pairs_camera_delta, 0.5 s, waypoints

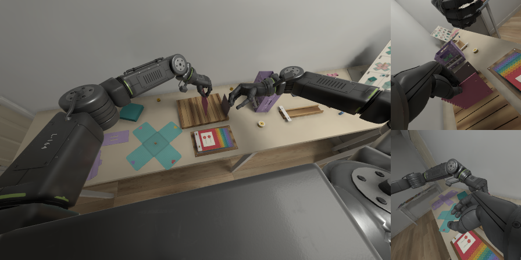R 144 -93 472, -61 79 -1, -75 -57 34, 16, tips 13 25 105, 17 53 105, 3 54 105, -11 54 102, -23 56 92. L 46 -166 617, 14 46 88, -96 27 1, 0, tips 13 -35 104, 19 -44 105, 6 -45 105, -8 -34 48, -18 -34 44. Base. Head -12 60. Camera 1422, 0 -50 -87

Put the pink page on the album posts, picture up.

R: position x=+0 y=+0 z=+0 grip=-1 thumb thumb_x=+0 thumb_y=+0 thumb_z=-1 index index_x=+0 index_y=+0 index_z=+0 middle middle_x=+0 middle_y=+0 middle_z=+0 ring ring_x=+0 ring_y=+1 ring_z=+0 little little_x=+0 little_y=+0 little_z=+0 | L: position x=-1 y=+6 z=-106 rotation rx=+4.7 ry=+6.4 rz=+7.2 thumb thumb_x=+2 thumb_y=-14 thumb_z=-5 index index_x=-2 index_y=+8 index_z=-3 middle middle_x=-1 middle_y=+5 middle_z=-3 ring ring_x=+0 ring_y=+0 ring_z=+0 little little_x=+0 little_y=-1 little_z=-1 | base forward=+0 left=+0 turn_left=+0.0 | head pan=-0.1 tilt=+0.0
